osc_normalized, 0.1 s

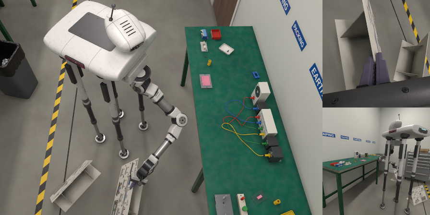R 460 -481 545, -20 -62 -76, -80 -34 49, 3. Base. Camera 811 -808 2375, -23 46 -86, 86 50 3

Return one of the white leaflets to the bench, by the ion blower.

[0.072, -0.014, 0.134, -0.004, 0.000, -0.026, 1.00, 0.000, 0.000, 0.000]
